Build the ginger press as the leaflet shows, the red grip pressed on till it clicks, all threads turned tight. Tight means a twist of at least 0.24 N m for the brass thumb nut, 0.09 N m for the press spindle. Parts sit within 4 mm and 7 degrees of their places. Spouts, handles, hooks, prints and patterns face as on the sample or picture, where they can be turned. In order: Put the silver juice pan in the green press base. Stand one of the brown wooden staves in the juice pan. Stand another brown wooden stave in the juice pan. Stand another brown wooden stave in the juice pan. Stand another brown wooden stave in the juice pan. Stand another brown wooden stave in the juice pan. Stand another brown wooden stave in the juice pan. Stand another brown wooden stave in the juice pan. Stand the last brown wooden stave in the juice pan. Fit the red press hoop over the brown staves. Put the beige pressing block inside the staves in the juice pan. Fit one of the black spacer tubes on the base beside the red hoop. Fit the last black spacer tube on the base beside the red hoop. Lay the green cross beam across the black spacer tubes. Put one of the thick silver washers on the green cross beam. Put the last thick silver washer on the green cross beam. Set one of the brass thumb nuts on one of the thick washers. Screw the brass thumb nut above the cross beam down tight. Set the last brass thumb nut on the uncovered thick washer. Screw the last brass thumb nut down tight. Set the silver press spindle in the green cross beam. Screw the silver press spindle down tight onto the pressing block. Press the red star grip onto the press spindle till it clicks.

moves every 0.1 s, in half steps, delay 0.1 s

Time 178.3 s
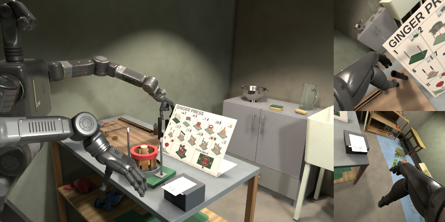C517 R471613425500600500600500496096t515488623i521606624m504606625r487607622l472604602e386551377 L503619622500600500419500441046t515484624i523423625m507422626r490460566l479461560e410548628

L499538501t500495499i500503499m500503499r499500500
L499536501t501486497i500508498m500508498r500500498l500499498
L497528500t500498500i500502500m500502500r501500500l500499500
L499512499t500492499i500505500m500505499r500500498l500500499
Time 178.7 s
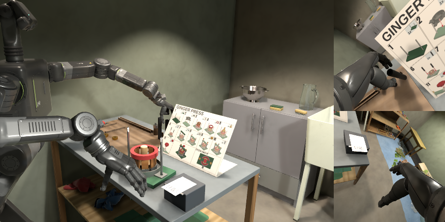C517 R471613425500600500600500496096t515488623i521606624m504606625r487607622l472604602e386551377 L503627622500600500419500441029t516473623i523430624m506429624r490460565l479461558e411552627

Lt499508502i500496501m500497501r500500502l500500501
L499498501r500500501
hold
hold
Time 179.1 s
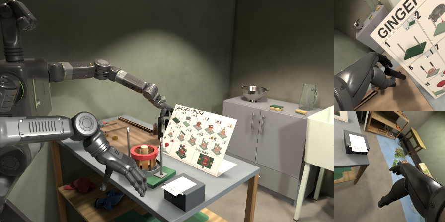C517 R471613425500600500600500496096t515488623i521606624m504606625r487607622l472604602e386551377 L503628622500600500419500441033t515477624i523428625m506428625r490460566l478461559e411552626

hold
hold
hold
hold
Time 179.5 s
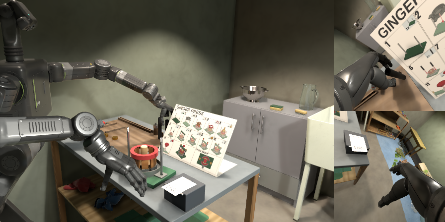C517 R471613425500600500600500496096t515488623i521606624m504606625r487607622l472604602e386551377 L503628622500600500419500441037t515479624i523427625m506427625r490460566l478460559e411552626

hold
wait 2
Lt500494500i500504500m500505500
hold
Lt500494500i500504500
